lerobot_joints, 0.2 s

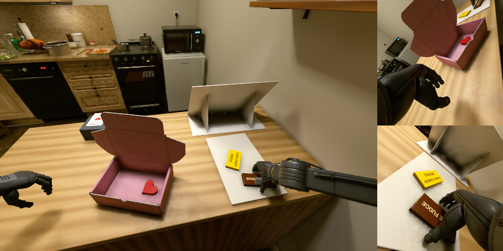R joints 76 77 -103 127 32 -57 78, 443 -296 864, 0 0 -100, 99 -12 0, 76, tips 13 -5 105, 18 83 105, 4 84 105, -10 84 102, -23 84 88. L joints 87 107 -94 120 104 -50 -28, 372 406 965, 0 0 -100, -82 57 0, 30, tips 12 -18 104, 18 -61 106, 3 -61 105, -10 -61 103, -23 -63 91. Torso joints 714. Base. Head -4 39. Camera 137 -5 1396, 77 -5 -63, -7 -100 0
{"right_j1.pos": 76.0, "right_j2.pos": 77.0, "right_j3.pos": -103.1, "right_j4.pos": 127.5, "right_j5.pos": 32.0, "right_j6.pos": -57.4, "right_j7.pos": 78.1, "right_grip.pos": 94, "right_thumb_x.pos": 12.9, "right_thumb_y.pos": -4.9, "right_thumb_z.pos": 104.6, "right_index_x.pos": 17.7, "right_index_y.pos": 83.4, "right_index_z.pos": 105.4, "right_middle_x.pos": 3.8, "right_middle_y.pos": 83.6, "right_middle_z.pos": 105.3, "right_ring_x.pos": -10.2, "right_ring_y.pos": 83.6, "right_ring_z.pos": 102.2, "right_little_x.pos": -23.1, "right_little_y.pos": 83.8, "right_little_z.pos": 88.0, "left_j1.pos": 86.8, "left_j2.pos": 106.7, "left_j3.pos": -93.7, "left_j4.pos": 120.2, "left_j5.pos": 104.2, "left_j6.pos": -49.7, "left_j7.pos": -28.2, "left_grip.pos": 37, "left_thumb_x.pos": 12.5, "left_thumb_y.pos": -18.0, "left_thumb_z.pos": 104.2, "left_index_x.pos": 17.9, "left_index_y.pos": -60.8, "left_index_z.pos": 105.7, "left_middle_x.pos": 3.3, "left_middle_y.pos": -60.8, "left_middle_z.pos": 105.1, "left_ring_x.pos": -10.3, "left_ring_y.pos": -61.2, "left_ring_z.pos": 102.5, "left_little_x.pos": -22.6, "left_little_y.pos": -63.1, "left_little_z.pos": 91.5, "t1.pos": 714.3, "forward.pos": 0.0, "left.pos": 0.0, "turn_left.pos": 0.0, "pan.pos": -3.8, "tilt.pos": 39.0}

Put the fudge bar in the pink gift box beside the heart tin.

{"right_j1.pos": 76.0, "right_j2.pos": 77.0, "right_j3.pos": -103.1, "right_j4.pos": 127.5, "right_j5.pos": 32.0, "right_j6.pos": -57.4, "right_j7.pos": 78.1, "right_grip.pos": 72, "right_thumb_x.pos": 12.9, "right_thumb_y.pos": 6.1, "right_thumb_z.pos": 104.6, "right_index_x.pos": 17.7, "right_index_y.pos": 72.4, "right_index_z.pos": 105.4, "right_middle_x.pos": 3.8, "right_middle_y.pos": 72.6, "right_middle_z.pos": 105.3, "right_ring_x.pos": -10.2, "right_ring_y.pos": 72.6, "right_ring_z.pos": 102.2, "right_little_x.pos": -23.1, "right_little_y.pos": 74.8, "right_little_z.pos": 92.0, "left_j1.pos": 86.8, "left_j2.pos": 106.7, "left_j3.pos": -93.7, "left_j4.pos": 120.2, "left_j5.pos": 104.2, "left_j6.pos": -49.8, "left_j7.pos": -28.2, "left_grip.pos": 38, "left_thumb_x.pos": 12.6, "left_thumb_y.pos": -17.8, "left_thumb_z.pos": 104.2, "left_index_x.pos": 17.9, "left_index_y.pos": -60.5, "left_index_z.pos": 105.7, "left_middle_x.pos": 3.3, "left_middle_y.pos": -60.8, "left_middle_z.pos": 105.1, "left_ring_x.pos": -10.3, "left_ring_y.pos": -61.3, "left_ring_z.pos": 102.5, "left_little_x.pos": -22.6, "left_little_y.pos": -63.2, "left_little_z.pos": 91.5, "t1.pos": 714.3, "forward.pos": 0.0, "left.pos": 0.0, "turn_left.pos": 0.0, "pan.pos": -3.8, "tilt.pos": 39.0}
